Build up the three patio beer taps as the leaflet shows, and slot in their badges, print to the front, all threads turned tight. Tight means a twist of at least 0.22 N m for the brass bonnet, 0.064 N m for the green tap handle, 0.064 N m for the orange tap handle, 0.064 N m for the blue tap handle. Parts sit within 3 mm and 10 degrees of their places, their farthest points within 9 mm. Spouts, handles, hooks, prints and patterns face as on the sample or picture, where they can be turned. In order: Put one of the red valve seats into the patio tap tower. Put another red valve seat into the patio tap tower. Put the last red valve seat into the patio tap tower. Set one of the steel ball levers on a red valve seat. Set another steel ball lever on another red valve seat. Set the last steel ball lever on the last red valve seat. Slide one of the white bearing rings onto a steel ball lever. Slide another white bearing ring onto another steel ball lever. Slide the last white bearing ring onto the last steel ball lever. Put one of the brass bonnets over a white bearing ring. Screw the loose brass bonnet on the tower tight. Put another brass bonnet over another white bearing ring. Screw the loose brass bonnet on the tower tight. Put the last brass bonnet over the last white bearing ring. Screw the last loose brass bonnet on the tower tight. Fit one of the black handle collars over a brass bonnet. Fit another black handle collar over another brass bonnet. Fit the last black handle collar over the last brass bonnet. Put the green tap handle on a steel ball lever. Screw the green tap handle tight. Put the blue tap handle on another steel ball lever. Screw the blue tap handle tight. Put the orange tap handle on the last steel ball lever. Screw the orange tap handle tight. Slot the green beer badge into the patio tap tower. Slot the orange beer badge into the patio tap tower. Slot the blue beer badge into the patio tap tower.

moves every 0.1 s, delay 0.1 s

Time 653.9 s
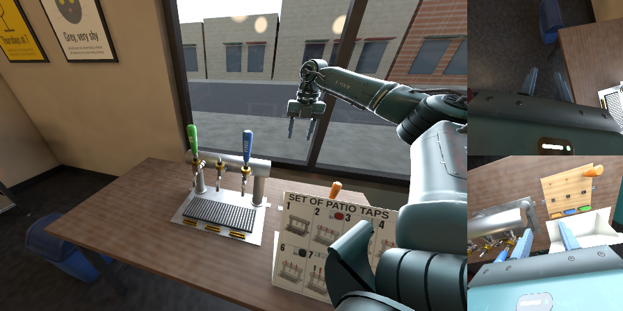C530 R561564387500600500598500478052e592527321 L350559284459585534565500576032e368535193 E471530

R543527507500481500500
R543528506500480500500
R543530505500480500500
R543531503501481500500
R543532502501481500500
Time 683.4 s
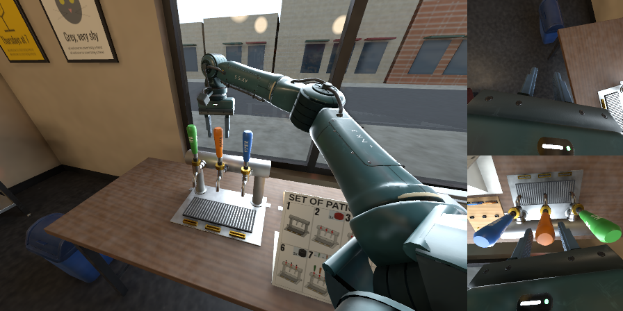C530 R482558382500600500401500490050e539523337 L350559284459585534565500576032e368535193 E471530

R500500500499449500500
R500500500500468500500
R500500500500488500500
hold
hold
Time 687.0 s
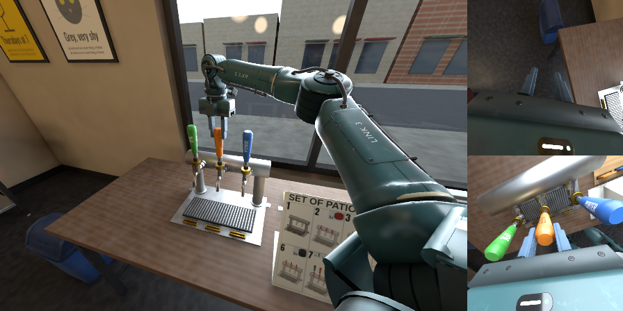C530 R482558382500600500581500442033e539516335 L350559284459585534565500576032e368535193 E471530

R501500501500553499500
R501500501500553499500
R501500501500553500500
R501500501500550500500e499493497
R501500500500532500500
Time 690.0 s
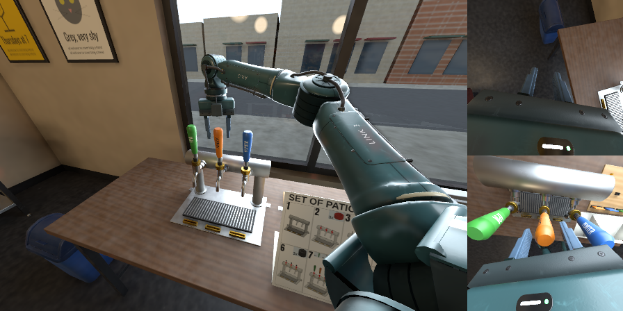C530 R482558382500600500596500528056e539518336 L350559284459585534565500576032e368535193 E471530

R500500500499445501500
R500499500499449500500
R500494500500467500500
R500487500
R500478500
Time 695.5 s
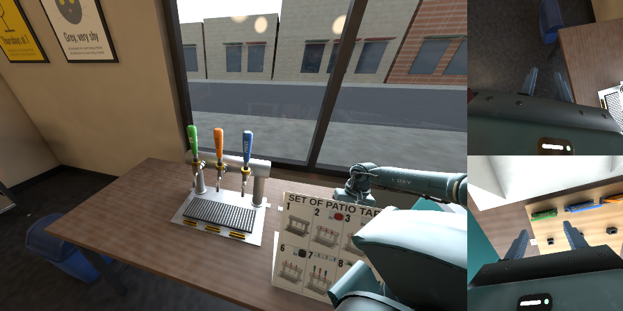C530 R602633353498600491404500527069e616546291 L350560284459584534565500576032e368534193 E471530

Re497491504
hold
Re498493502
hold
hold
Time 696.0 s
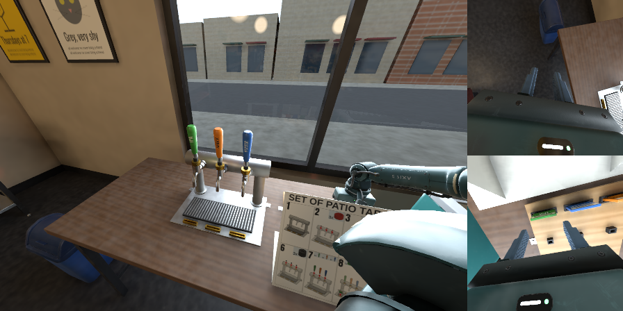C530 R602633353498600491404500527069e615542293 L350559284459585534565500576032e368534193 E471530

hold
hold
R499504495
R497509490
R497511488
R497510490
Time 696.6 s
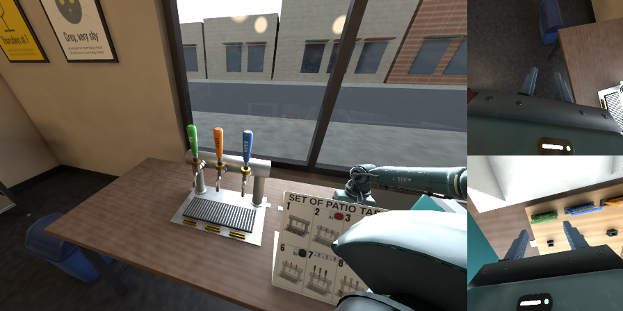C530 R602635350498600491404500527069e616541292 L350559284459585534565500576032e368534193 E471530

R498511494
R499513498
R500511500
R501509500
R500508500
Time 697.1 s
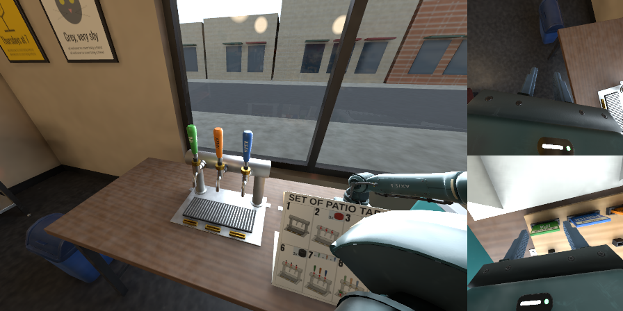C530 R601641348497600491404500527069e615542293 L350559284459585534565500576032e368534193 E471530

R499507500
R500504500
hold
hold
R500500500500500499476
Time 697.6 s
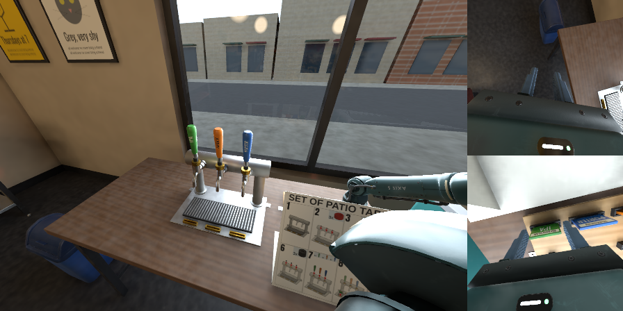C530 R601644348497600491404500527069e615543295 L350559284459585534565500576032e368534193 E471530

hold
R500500500500500500500
hold
hold
hold
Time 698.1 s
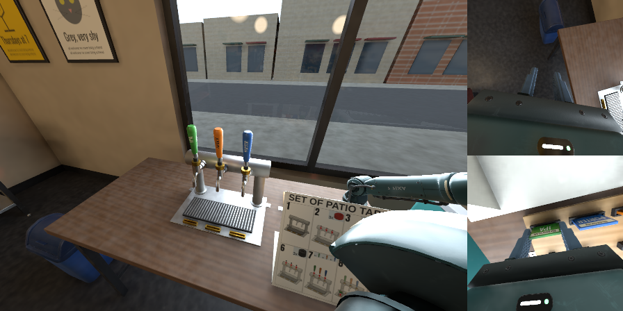C530 R601644348498600491404500527055e615543295 L350559284459585534565500576032e368534193 E471530

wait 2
R500494500
R499488501
R498485506
R495485513
R490483524500499500500
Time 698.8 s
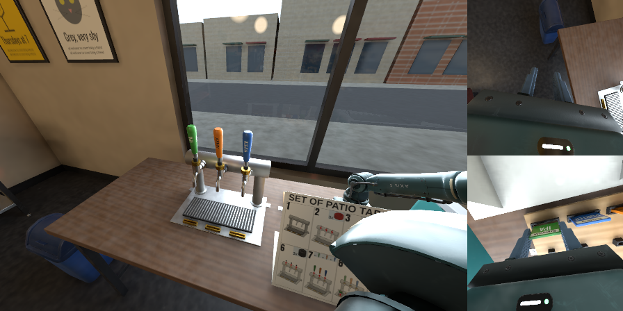C530 R600639350498600491404500527055e615542294 L350559284459585534565500576032e368534193 E471530

R484480531500498500500
R476475531501496500500
R468470526502495500500
R461468517502494499500
R458469509502493499500
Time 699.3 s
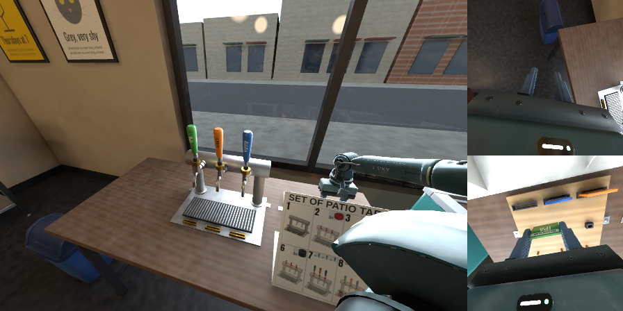C530 R588625364499600493402500521055e611545301 L350559284459585534565500576032e368534193 E471530

R456471502502492500500
R455472497501492500500
R454474494501492500500
R453476492502492500500
R453478489502492500500
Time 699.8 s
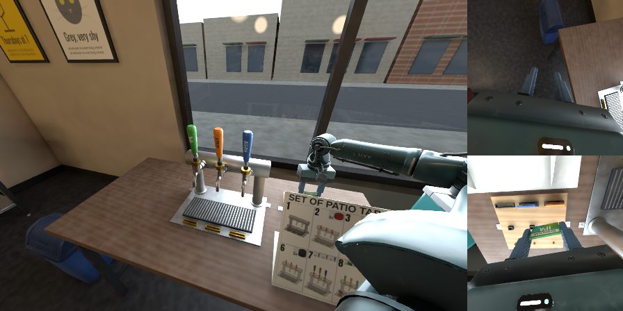C530 R564610364500600496400501506055e608547306 L350559284459585534565500576032e368534193 E471530

R452479488502492501500
R452481488501493501500
R451483488501494500500e481502524
R450485488501496500500e478500526
R450486487501497500500
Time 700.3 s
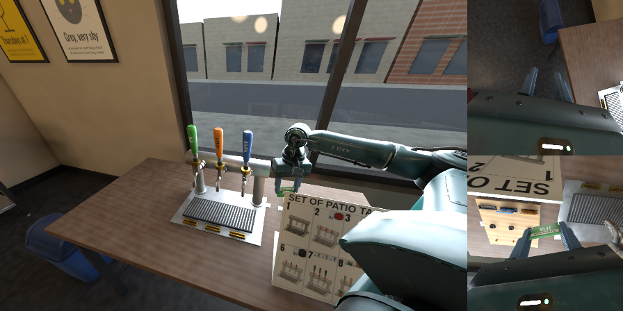C530 R537600357500600500400500493055e599549318 L350560284459584534565500576032e368535193 E471530

R450488487
R449490488
R448493489499502501500
R447496490499503500500
R447499492499504500500
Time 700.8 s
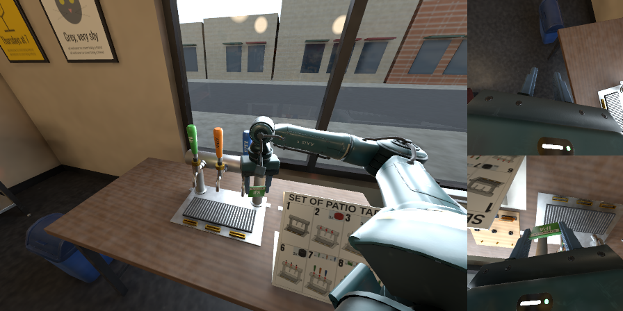C530 R510594350500600500400500493055e579550333 L350559284459585534565500576032e368534193 E471530

R447502494499506500500e454501519
R447505496498507501500e451499516
R447509498498508501500e451503512
R449514501498508500500
R451518503499508501500
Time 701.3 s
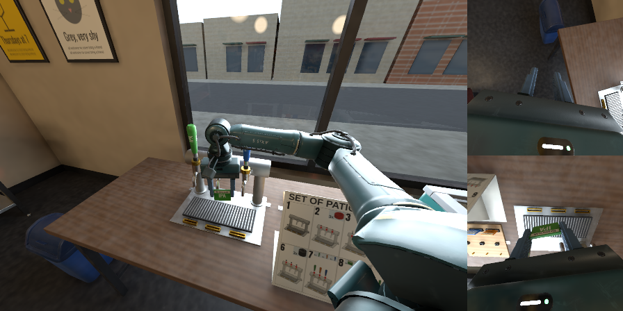C530 R481596348500600496400501505055e552551340 L350559284459585534565500576032e368534193 E471530

R454525507499508501500
R457529511499508501500
R462535514499508501500
R467540516499507501500
R473544518499505501500
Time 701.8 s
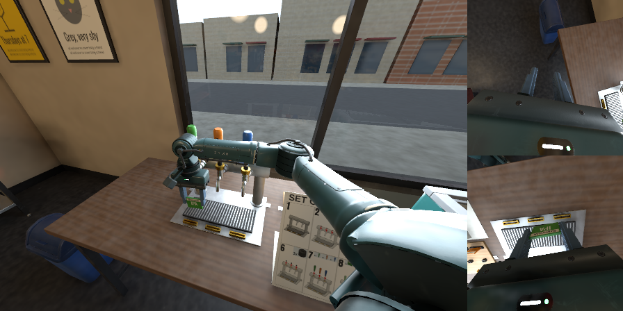C530 R457612352499600493402501520055e529559339 L350560284459585534565500576032e368534193 E471530

R479546518499504501500
R487545517500503501500
R494542514
R498532508
R500520504501500500500
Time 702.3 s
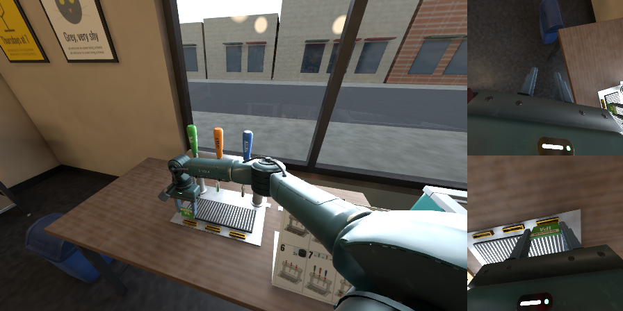C530 R449634360498600491403500526055e517568333 L350559284459585534565500576032e368534193 E471530

R501509502
hold
R501501500
hold
hold
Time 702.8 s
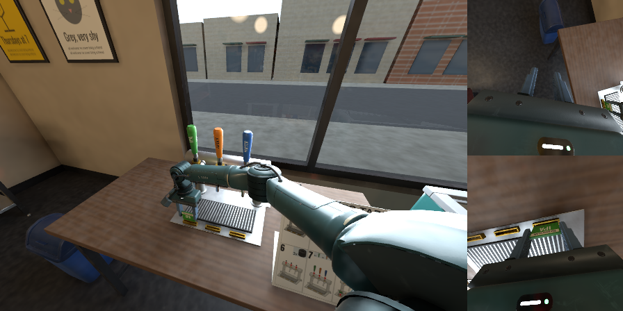C530 R449638361498600492403500526055e516569332 L350559284459585534565500576032e368534193 E471530

hold
R500500501500501500500
R500502502500502500500
R500504501
R500506500
R500508500
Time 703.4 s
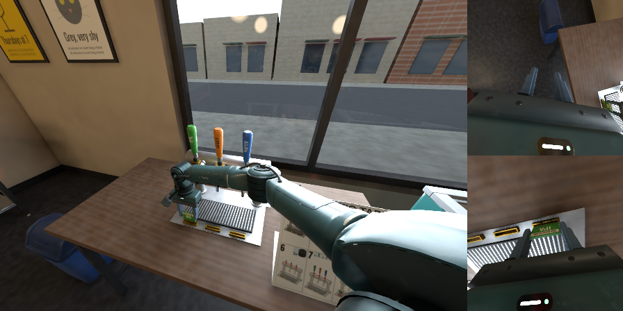C530 R449639361498600492404500528055e516570332 L350559284459585534565500576032e368534193 E471530

R500509500
R500509500
R500509499
R500508500
R500506500
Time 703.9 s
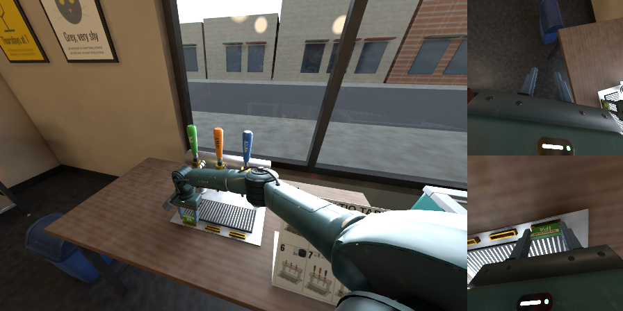C530 R449644361498600492404500528055e514572331 L350559284459585534565500576032e368534193 E471530

R500504499
hold
hold
R500502499
R500500499
hold
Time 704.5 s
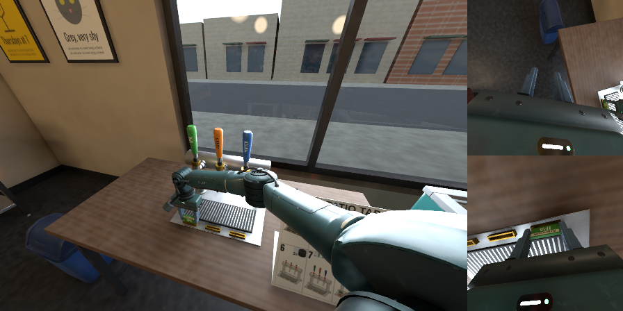C530 R449644361498600492404500528055e514572331 L350560284459585534565500576032e368534193 E471530

R500500499499500500514
hold
hold
hold
hold
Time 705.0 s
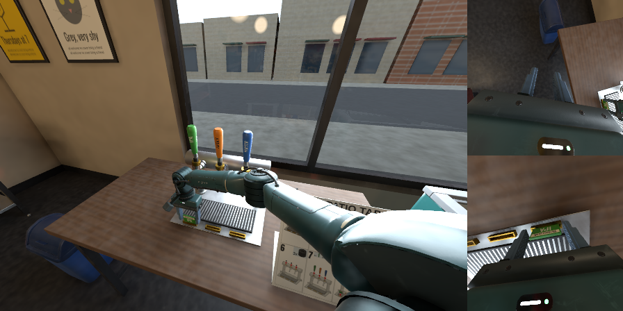C530 R449645361498600491404501528069e514572331 L350559284459585534565500576032e368534193 E471530

hold
R500493501
R500486500
R499476498
R498468496
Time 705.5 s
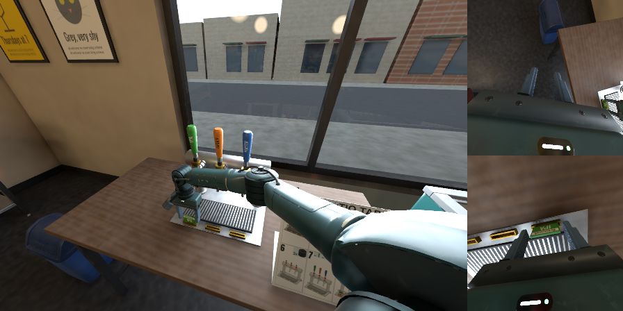C530 R449641361498600491404501528069e516569332 L350559284459585534565500576032e368534193 E471530

R496460493
R497456493
R500456499500500500500
R503459506
R503469508
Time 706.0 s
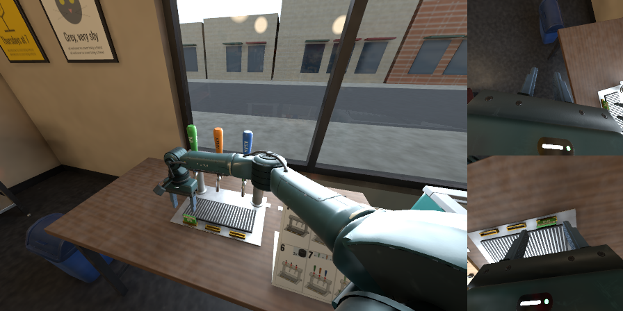C530 R448618359498600492404500528069e519559336 L350559284459585534565500576032e368534193 E471530

R502481506
R501492503
hold
R500500500
hold
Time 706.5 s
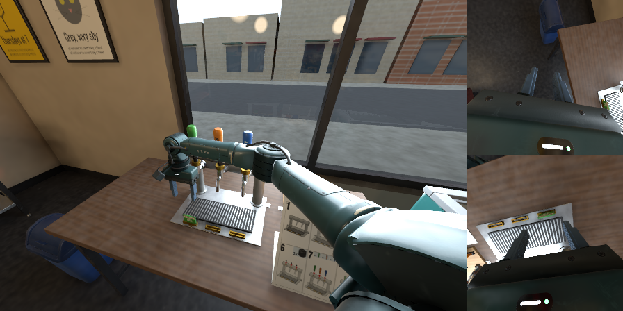C530 R449611361498600491404500528069e519556337 L350559284459585534565500576032e368534193 E471530

hold
R500496500e500496500 L500496500e500497500
R500488500e500488500 L500488500e500489500
R500480500e500481500 L500480500e500482501
R500475500e501478500 L500475500e500479501
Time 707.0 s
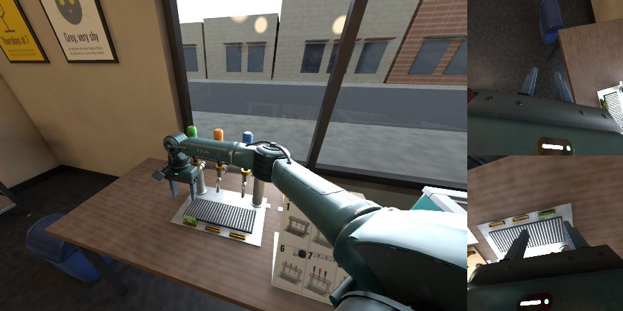C530 R449610361498600491404500528069e519555337 L350559284459585534565500576032e368533193 E471530

R500476500e501479500 L500477500e500480501
R500480500e500480500 L500480500e500481500
R500482500e500481500 L500481500e500481500
R500483500e500482500 L500482500e500481500
R500488500e500485499 L500488500e500483499
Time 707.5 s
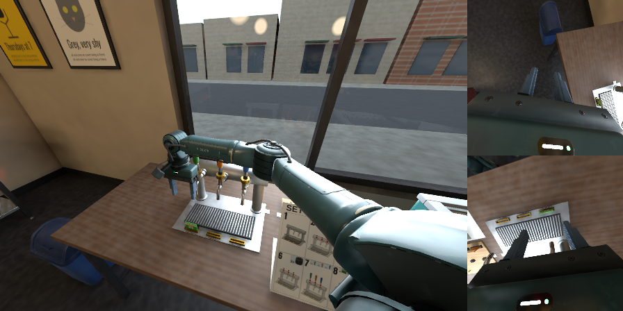C530 R449609361498600491404500528069e519554337 L350557284459585534565500576032e368533193 E471530

hold
hold
hold
hold
hold
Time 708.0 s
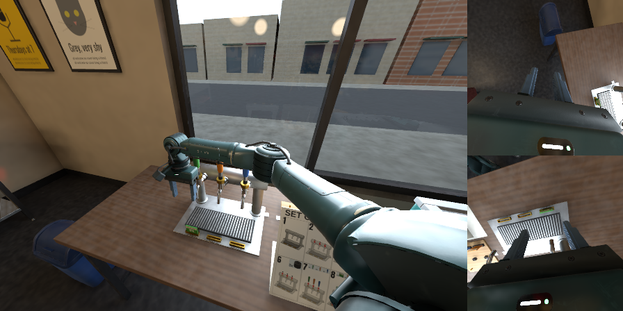C530 R449611361498600491404500528069e519556336 L350560284459585534565500576032e368535193 E471530

R506499497
R513498493
R525496488501499500500
R535494483501498500500
R544493481501496499500
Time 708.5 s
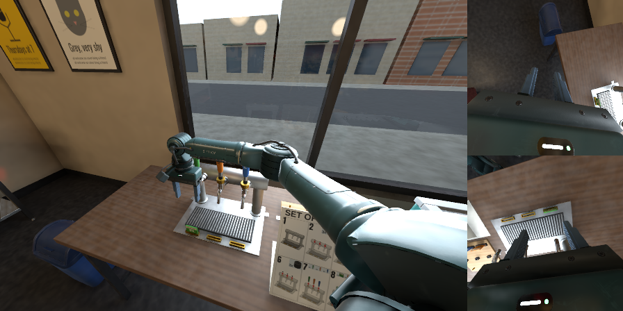C530 R457610357498600493404500527069e532557340 L350559284459585534565500576032e368535193 E471530

R549492481502494499500
R551492483503493499500
R552492486503492499500
R554492491503491499500
R554492494504491499500
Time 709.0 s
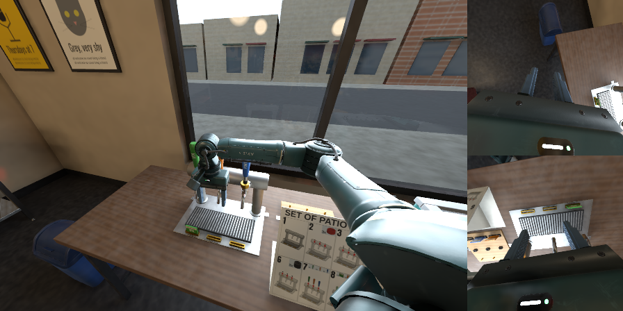C530 R483605349499600498401499515069e561555339 L350559284459585534565500576032e368535193 E471530

R554494498503492499500
R554495502503493499500
R554497506502494499500
R553498509501496499500
R552501513
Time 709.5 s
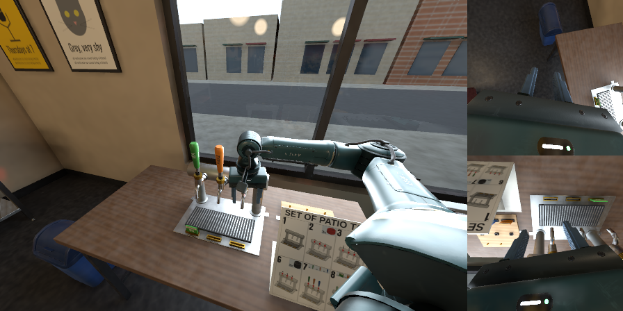C530 R512603350500600505400500501069e587551327 L350559284459585534565500576032e368535193 E471530

R551504516
R550507520499502500500
R548510522498504500500
R545516523497506500500
R542520524497507500500
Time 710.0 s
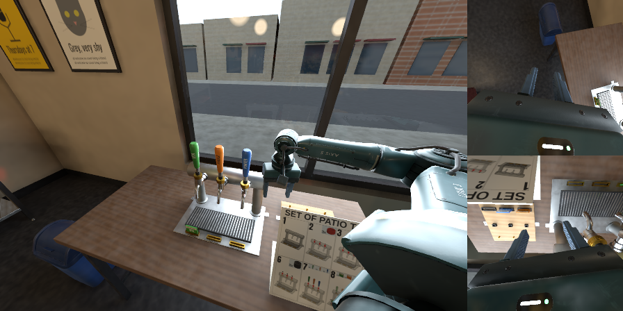C530 R539606360500600503400500505069e602549315 L350559284459585534565500576032e368535193 E471530

R539526523496508500500
R536532521496509500500
R530540515496509500500
R523545508496508500500
R515549498497507501500
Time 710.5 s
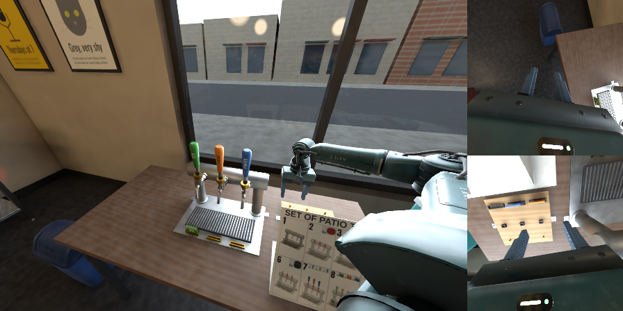C530 R558624370499600494402500520069e602552315 L350559284459585534565500576032e368535193 E471530

R509549489498505501500
R503544482499503500500
R499536481500502500500e499503501
R498526487
R498517496
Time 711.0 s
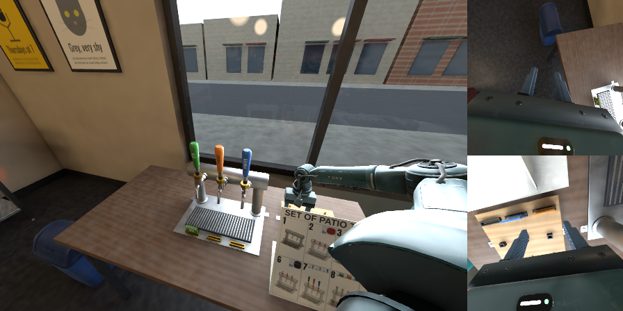C530 R561647364498600491404500527069e601555315 L350559284459585534565500576032e368535193 E471530

R500509499
hold
hold
hold
hold
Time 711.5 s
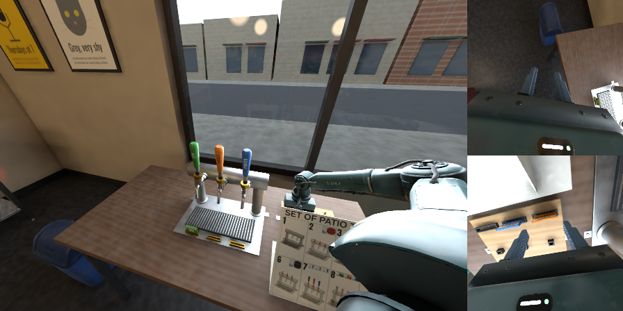C530 R561650363498600492404500527069e600556316 L350559284459585534565500576032e368535193 E471530

R498504497
R497508494
R497511492
R498511492
R499512495
R500512498
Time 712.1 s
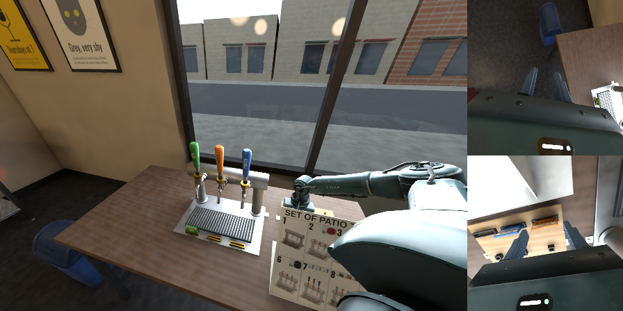C530 R560655360498600492404500527069e599558316 L350559284459585534565500576032e368535193 E471530

R500511500
R500508500
R500507500
R500507500500501500500
hold
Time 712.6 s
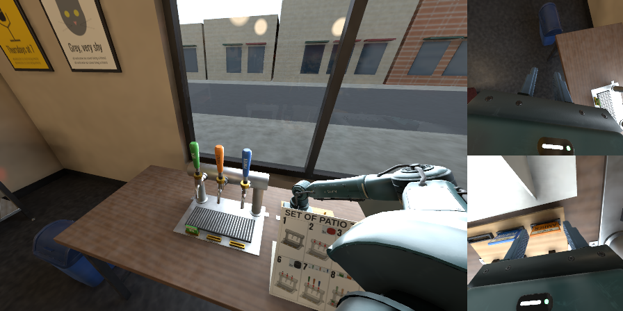C530 R560660360498600492404500527069e598560317 L350559284459585534565500576032e368535193 E471530

hold
R500500500
R500500500500500500476
hold
hold
hold
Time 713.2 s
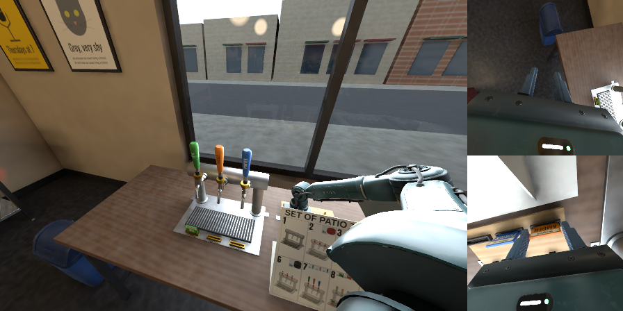C530 R560661360498600492404500528056e598560317 L350559284459585534565500576032e368535193 E471530

hold
hold
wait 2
R500494500
R500488501
R501485506
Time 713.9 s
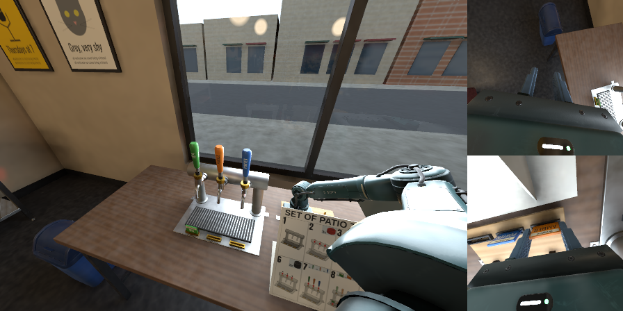C530 R560658360498600492404500528055e599559317 L350559284459585534565500576032e368535193 E471530

R502484512500499500500
R504478520
R503469526500498500500
R501459524501496500500
R497452518501495499500
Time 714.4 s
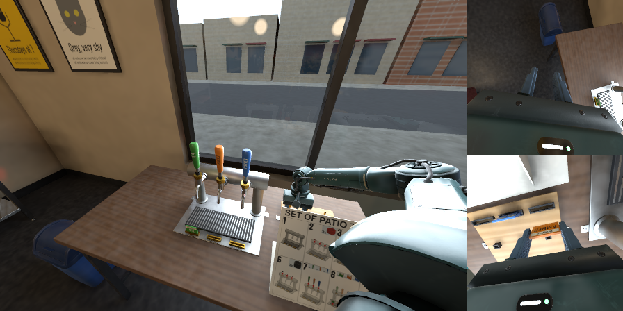C530 R561644370498600492403500524055e599556317 L350559283459585534565500576032e368535193 E471530

R493449510501494499500 L500500500
R490449504501493500500
R486450499501492500500
R482451494501492500500
R477454488501492500500
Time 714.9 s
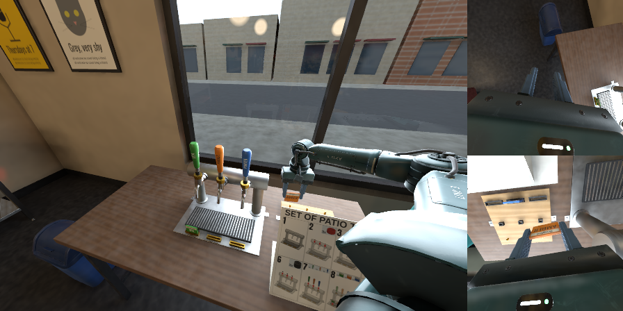C530 R555616372499600495401500511055e601551316 L350559284459585534565500576032e368535193 E471530

R473458483501492500500
R469464479501493500500
R464470476501494500500
R460478474500495500500e489495513
R457486473500496500500
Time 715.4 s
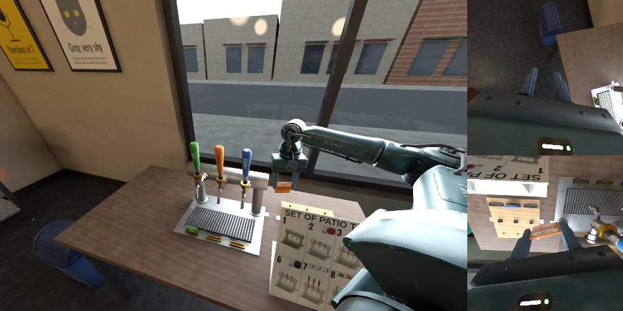C530 R537598360500600497400500499055e598548318 L350559284459585534565500576032e368535193 E471530

R455494474
R454502475499500500500
R453510479499502500500
R453516482499504500500
R454523486499505501500
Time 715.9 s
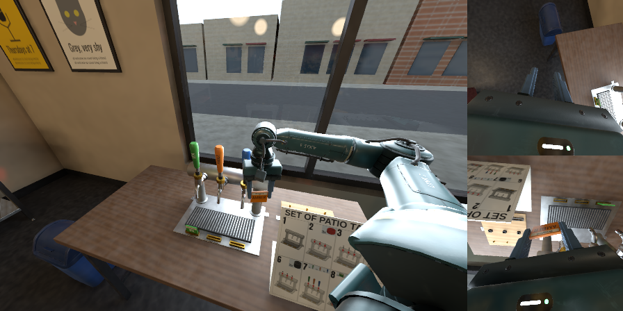C530 R512600347501600496400501500055e584551330 L350559284459585534565500576032e368535193 E471530

R456527490499506501500
R458531494499507500500
R460534498499508500500
R462538503499509501500e466515509
R465540507499508501500
